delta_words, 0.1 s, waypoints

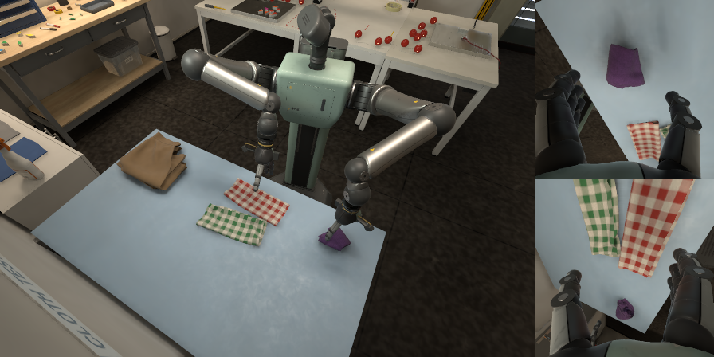R -23 840 633, -11 93 -36, 27 38 89, 126, tips 0 -76 145, 23 74 146, 0 74 147, -23 74 146. L 281 875 434, 3 100 3, -77 4 -63, 124, tips 0 72 145, 23 -70 147, 0 -70 147, -23 -70 147. Base. Camera 1824, 0 80 60, 100 0 0

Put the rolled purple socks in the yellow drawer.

R right 1 tipaway 0 close 1t500499500i500500500m500500499r500500500 L right 3 down 44 near 1 tipright 1 close 10t500496500i500507500m500506500r500507500 B500500500
